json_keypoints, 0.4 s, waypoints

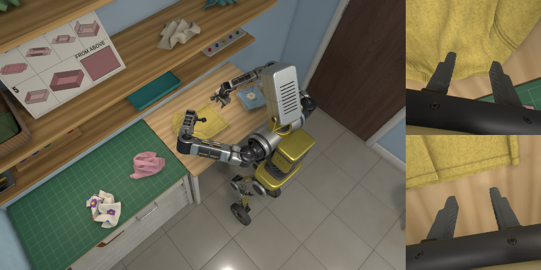R 531 -53 874, 22 2 -98, 98 1 22, 44. L 493 238 866, 9 1 -100, -72 69 -6, 47. Base. Camera -242 702 2303, 40 -31 -86, -64 -77 -3
{"right": {"points": [505.1, -55.7, 991.5, 499.5, -53.3, 867.4, 562.4, -53.0, 881.3]}, "left": {"points": [481.8, 236.9, 985.3, 468.8, 261.4, 863.8, 517.2, 215.5, 867.8]}, "base": [0.0, 0.0, 0.000]}

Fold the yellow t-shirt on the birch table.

{"right": {"points": [465.5, -53.6, 1003.5, 442.1, -53.7, 880.8, 511.2, -53.7, 887.2]}, "left": {"points": [430.9, 214.8, 991.1, 403.8, 227.7, 869.8, 468.6, 201.7, 872.7]}}
